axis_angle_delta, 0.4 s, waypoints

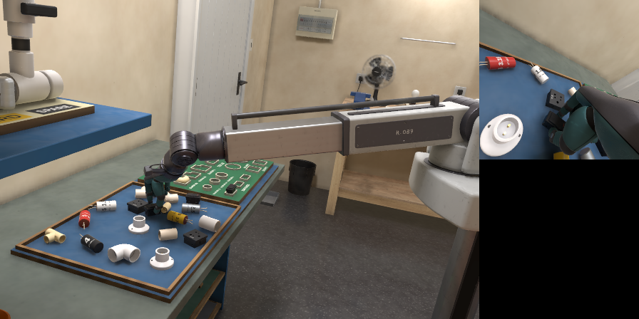R 860 55 846, 0 0 -100, 65 -76 0, 2, tips 15 32 121, 15 65 123, 7 33 78, -8 29 71, -16 30 62. Base. Camera 622 1097 1337, 1 -95 -30, -99 -5 11

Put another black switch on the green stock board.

position: -3.7 -4.7 4.7; rotation: -0.03 -0.02 1.00 5.6; gripper: 0.0; thumb: 0.1 1.1 -0.3; index: 0.2 -1.1 -0.2; middle: 0.0 -0.1 -0.5; ring: 0.0 -0.1 -0.5; little: 0.1 0.0 -0.2
base: 0.0 0.0 0.0
